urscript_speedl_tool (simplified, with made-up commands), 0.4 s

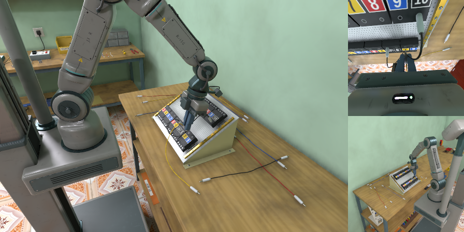R 55 441 608, -22 97 -9, 43 2 -90, 8. Base. Camera 564, 1 55 84, 100 -1 0

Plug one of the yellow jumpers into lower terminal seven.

speedl(in_tool([0.013, -0.003, 0.013, -0.02, 0.01, 0.00]), a=5)
rq_move(255)
set_base([0.000, 0.000, 0.000])
